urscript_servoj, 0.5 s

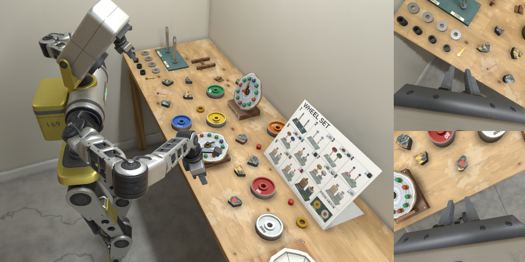R joints 115 59 -125 120 -101 63 62, 438 -250 137, 30 1 -96, 1 -100 -1, 26. L joints 97 138 -93 121 -102 68 17, 192 595 172, 38 26 -89, 55 -84 -1, 24. Torso joints 468. Base. Camera 276 -1047 1088, 12 74 -66, 99 -15 2
servoj([2.0000, 1.0275, -2.1761, 2.0889, -1.7661, 1.1039, 1.0820]) # right
rq_move(195) # right
servoj([1.6908, 2.4048, -1.6161, 2.1032, -1.7722, 1.1884, 0.3002]) # left
rq_move(199) # left
set_torso([0.468])
set_base([0.000, 0.000, 0.0000])

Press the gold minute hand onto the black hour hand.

servoj([1.7701, 2.2339, -1.9579, 1.8690, -1.8636, 0.9228, 0.2211]) # left
set_base([0.000, 0.000, -0.0005])
